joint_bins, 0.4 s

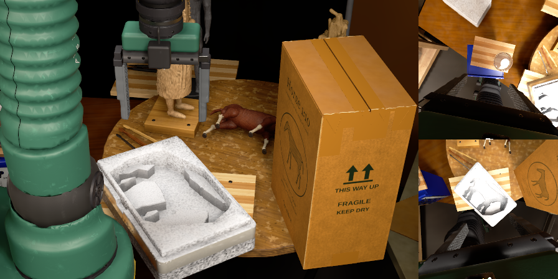R joints 7 -5 -12 125 -1 61 -19, 337 -301 287, 0 0 -100, 0 -100 0, 110. L joints -8 25 5 92 -3 63 14, 509 103 254, 0 0 -100, 0 -100 0, 110. Torso joints 777. Base. Camera -577 -406 893, 81 3 -58, 4 -100 1

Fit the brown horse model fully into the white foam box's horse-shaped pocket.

128 126 128 129 128 128 129 255 128 127 128 130 128 127 128 255 128 157 103 165
